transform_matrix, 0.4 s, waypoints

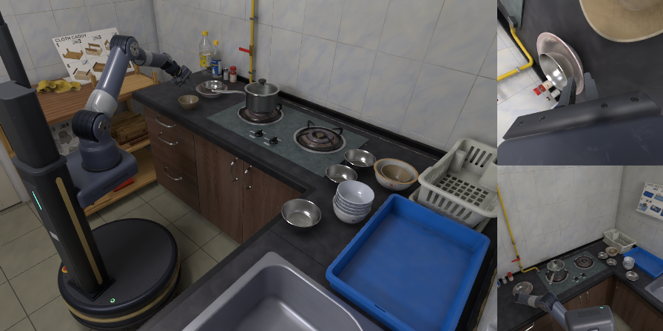R 770 78 78, 59 -29 -75, -67 34 -66, 19. Base. Camera -592 -1088 818, 70 40 -59, 51 -86 2
matrix: -0.448 -0.668 0.594 0.770 -0.894 0.338 -0.293 0.078 -0.005 -0.663 -0.749 0.078; gripper: 0.019
base: 0.000 0.000 0.000

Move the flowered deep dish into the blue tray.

matrix: -0.447 -0.669 0.593 0.803 -0.894 0.338 -0.294 0.060 -0.004 -0.662 -0.749 0.035
